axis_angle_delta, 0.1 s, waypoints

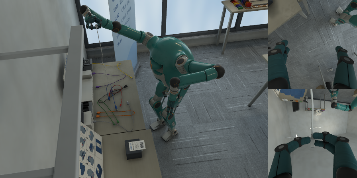R 566 -157 1470, 9 98 -19, -100 10 1, 6, tips 0 -13 129, 12 9 130, -12 11 131. L 331 423 995, 1 1 -100, -86 -51 -1, 126, tips 0 75 145, 12 -74 147, -12 -74 147. Base. Camera 1191 1276 2312, -39 -62 -69, -82 57 -5

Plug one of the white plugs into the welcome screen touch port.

right position: -1.3 0.1 -2.2; rotation: -0.10 0.36 -0.93 0.4; gripper: 0.0; thumb: 0.0 0.8 -0.5; index: 0.0 -0.6 -0.3; middle: 0.0 -0.9 -0.4
left position: 0.0 -0.1 -0.1; rotation: -0.35 0.16 0.92 0.6
base: 0.0 0.0 0.0
